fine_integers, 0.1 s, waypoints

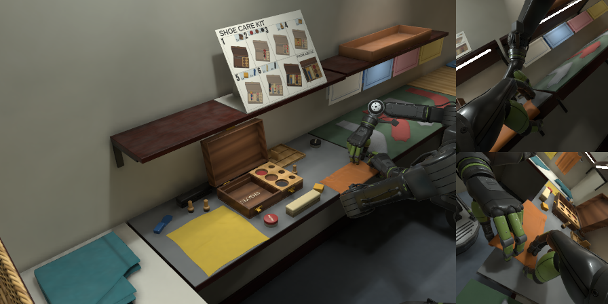R 529 -165 16, 0 3 -100, -1 100 3, 30, tips 15 24 124, 24 69 125, 6 69 125, -10 41 66, -21 39 60. L 456 -172 3, 64 -30 -71, -64 30 -71, 52, tips 15 -13 124, 24 -80 125, 6 -80 125, -10 -41 66, -22 -39 60. Base. Camera -309 1176 913, 69 -54 -48, -64 -77 -6
52940,-16498,1552,-130,31368,500,2983,1523,2415,12434,2356,6881,12523,648,6914,12525,-966,4055,6576,-2101,3877,5999,45609,-17216,333,-13826,21718,-9036,5194,1530,-1333,12401,2386,-8009,12519,622,-8045,12519,-1023,-4067,6566,-2156,-3870,5951,0,0,0

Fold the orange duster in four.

52923,-16513,1351,-50,31373,493,3020,1482,2394,12402,2403,6972,12575,643,6999,12524,-970,4067,6588,-2118,3919,5962,45773,-17214,409,-13818,21723,-9037,5216,1534,-1324,12401,2381,-8062,12506,618,-8048,12515,-1026,-4080,6523,-2128,-3869,5961,9,-1,1
